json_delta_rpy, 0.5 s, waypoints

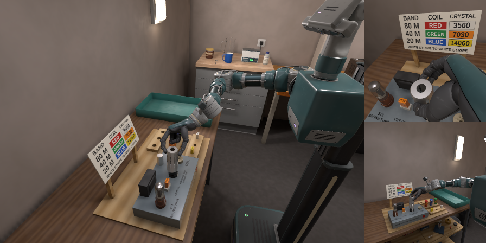R 543 188 185, 6 71 -70, 100 -6 3, 39, tips 14 19 124, 24 73 125, 6 73 125, -10 43 56, -22 42 51. Base. Camera 397 721 668, 17 -83 -54, -98 -20 0

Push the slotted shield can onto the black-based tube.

{"arm": {"position": {"x": -0.1, "y": -0.9, "z": -31.5}, "rotation": {"roll": 0.0, "pitch": -0.1, "yaw": 0.0}, "grip": 0.26, "thumb": {"thumb_x": 0.9, "thumb_y": 16.1, "thumb_z": -3.0}, "index": {"index_x": -1.4, "index_y": -7.3, "index_z": -0.8}, "middle": {"middle_x": 0.6, "middle_y": -8.7, "middle_z": -2.3}, "ring": {"ring_x": -0.3, "ring_y": -0.5, "ring_z": -0.2}, "little": {"little_x": 0.3, "little_y": 0.0, "little_z": -0.1}}, "base": {"forward": -0.1, "left": 0.0, "turn_left": 0.0}}
